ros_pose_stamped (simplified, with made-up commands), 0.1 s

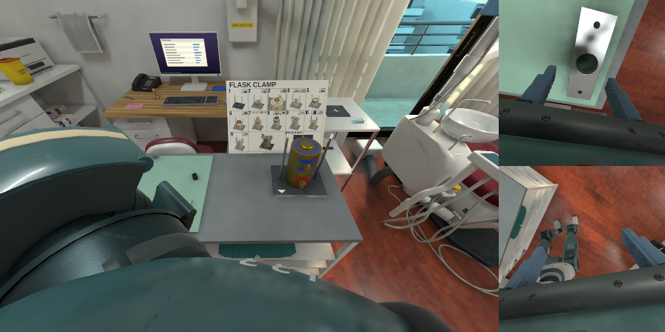R 373 -303 476, 0 0 -100, 0 -100 0, 110. L -112 720 94, 0 0 -100, -75 -66 0, 72. Base. Head 42 45. Camera 90 55 532, 53 47 -71, 67 -74 0
right_pose: {position: {x: 0.3730, y: -0.3032, z: 0.4760}, orientation: {x: -1.000, y: 0.000, z: -0.001, w: 0.000}}
right_gripper: {position: 0.1100}
left_pose: {position: {x: -0.1116, y: 0.7198, z: 0.0940}, orientation: {x: 0.912, y: -0.410, z: 0.002, w: 0.001}}
left_gripper: {position: 0.0724}
base: {forward: 0.0000, left: 0.0000, turn_left: 0.000}
head: {pan: 0.735, tilt: 0.785}

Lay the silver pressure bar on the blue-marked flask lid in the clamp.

right_pose: {position: {x: 0.3729, y: -0.3031, z: 0.4756}, orientation: {x: -1.000, y: 0.000, z: 0.000, w: 0.000}}
left_pose: {position: {x: -0.1174, y: 0.7144, z: 0.0682}, orientation: {x: 0.916, y: -0.401, z: -0.001, w: -0.001}}
base: {forward: -0.0001, left: 0.0001, turn_left: 0.000}
